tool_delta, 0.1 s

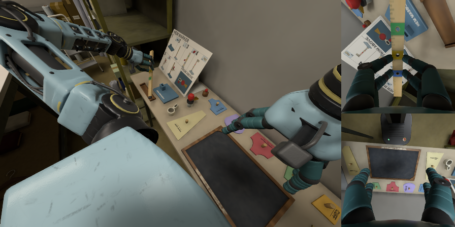R 177 222 78, 0 100 0, -58 0 82, 112, tips 19 -66 131, 19 66 131, -19 66 131, -19 -66 131. L -119 368 611, 61 70 38, -80 53 30, 15, tips 19 15 130, 19 -17 131, -19 -17 131, -19 15 130. Base. Camera 562, 0 80 60, 100 0 0

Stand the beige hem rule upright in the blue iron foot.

R500500500500500500500 L490489500515492450485t500477489i500536478m500536478r500467479 B500500500
